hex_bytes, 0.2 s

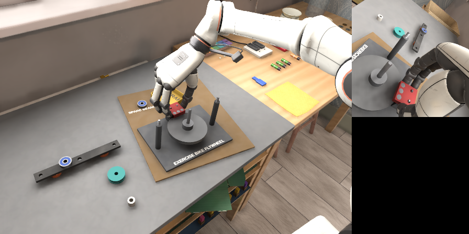R 38 568 616, 0 100 0, -84 0 -54, 40, tips 21 34 177, 34 95 179, 9 96 178, -14 57 90, -30 57 81. Base. Camera 641, 5 70 71, 100 -7 0

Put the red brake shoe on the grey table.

7FF8017CA800800800CFF8008008008008008008008008008018007DE8048057F1800800800
